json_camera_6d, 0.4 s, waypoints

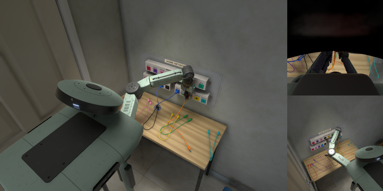R 323 11 1377, 18 64 75, 80 35 -48, 15. Base. Camera 1123, -6 -76 -65
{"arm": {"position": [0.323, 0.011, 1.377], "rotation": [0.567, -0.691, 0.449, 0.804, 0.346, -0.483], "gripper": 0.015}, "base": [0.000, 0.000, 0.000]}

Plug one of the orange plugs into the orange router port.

{"arm": {"position": [0.327, 0.006, 1.381], "rotation": [0.565, -0.697, 0.443, 0.805, 0.345, -0.483], "gripper": 0.000}, "base": [0.000, 0.000, 0.000]}
